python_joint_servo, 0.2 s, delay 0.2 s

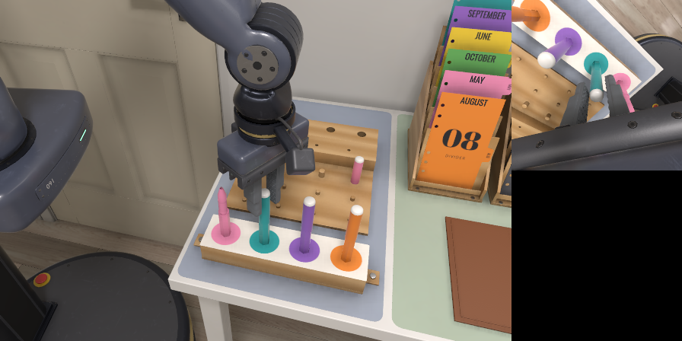R joints 7 43 91 -1 46 36, 503 -56 123, -1 -1 -100, -68 -74 1, 25. Torso joints 545. Base. Camera 535 -436 537, -8 72 -69, 100 10 -2
arm.servo_j([0.123, 0.748, 1.589, -0.011, 0.809, 0.628])
arm.gripper.move(0.025)
torso.move(0.545)
base.move(0.000, 0.000, 0.000)

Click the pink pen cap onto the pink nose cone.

arm.servo_j([0.117, 0.644, 1.554, -0.011, 0.948, 0.598])
